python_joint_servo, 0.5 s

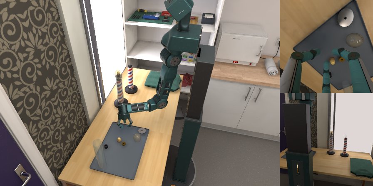R joints -35 3 95 -41 -103 -89, 363 115 105, -2 -1 -100, -43 90 0, 39, tips 0 -28 152, 24 14 153, -24 14 152. Torso joints 790. Base. Camera -56 1059 1271, 23 -73 -64, -96 -29 -1
arm.servo_j([-0.615, 0.045, 1.662, -0.708, -1.801, -1.546])
arm.gripper.move(0.039)
arm.move_thumb(0.000, -0.028, 0.152)
arm.move_index(0.024, 0.014, 0.153)
arm.move_middle(-0.024, 0.014, 0.152)
torso.move(0.790)
base.move(0.000, 0.000, 0.000)

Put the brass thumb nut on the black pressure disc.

arm.servo_j([-0.873, 0.192, 1.295, -0.639, -1.770, -1.188])
arm.move_thumb(0.000, -0.028, 0.153)
arm.move_index(0.025, 0.013, 0.153)
arm.move_middle(-0.024, 0.014, 0.153)
base.move(0.000, 0.000, -0.001)
